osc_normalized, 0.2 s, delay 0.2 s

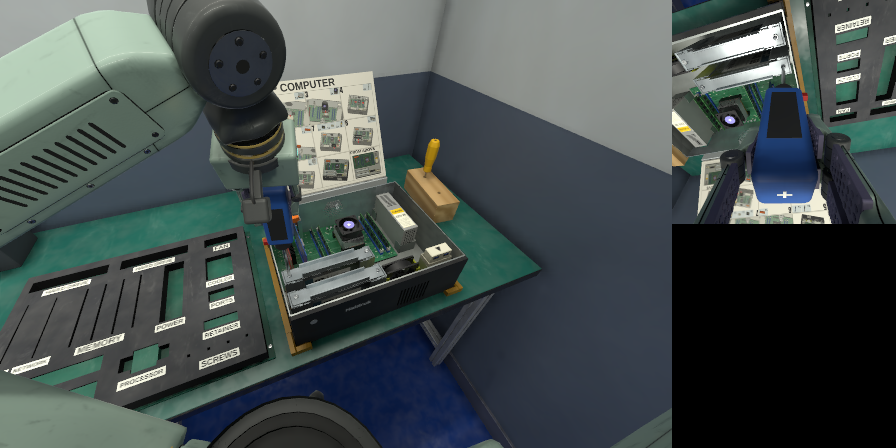R 553 -55 253, 37 -8 -93, 24 97 1, 41. Base. Camera 232 -30 512, 67 -26 -69, -36 -93 0

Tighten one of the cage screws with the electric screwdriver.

[-0.001, 0.000, 0.009, 0.000, 0.001, 0.012, 0.59, 0.000, 0.000, 0.000]
